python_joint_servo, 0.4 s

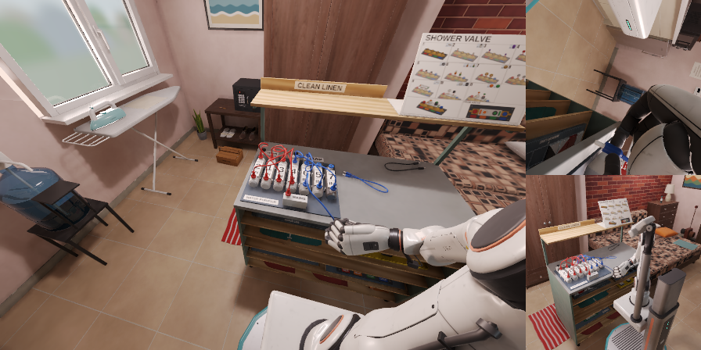R joints 39 6 139 27 95 103, 436 -4 931, 76 46 -46, -59 78 -19, 0, tips 24 52 153, 26 80 156, 9 64 89, -14 61 79, -32 59 72. Torso joints 470. Base. Head 14 43. Camera 21 175 1541, 71 17 -69, 23 -97 0
arm.servo_j([0.688, 0.100, 2.421, 0.468, 1.650, 1.798])
arm.gripper.move(0.000)
arm.move_thumb(0.024, 0.052, 0.153)
arm.move_index(0.026, 0.080, 0.156)
arm.move_middle(0.009, 0.064, 0.089)
arm.move_ring(-0.014, 0.061, 0.079)
arm.move_little(-0.032, 0.059, 0.072)
torso.move(0.470)
base.move(0.000, 0.000, 0.000)
head.move(0.236, 0.757)

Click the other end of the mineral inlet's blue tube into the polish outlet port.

arm.servo_j([0.645, -0.051, 2.238, 0.370, 1.761, 2.064])
arm.move_thumb(0.028, 0.076, 0.141)
arm.move_index(0.031, 0.057, 0.142)
arm.move_ring(-0.014, 0.062, 0.079)
arm.move_little(-0.031, 0.059, 0.072)
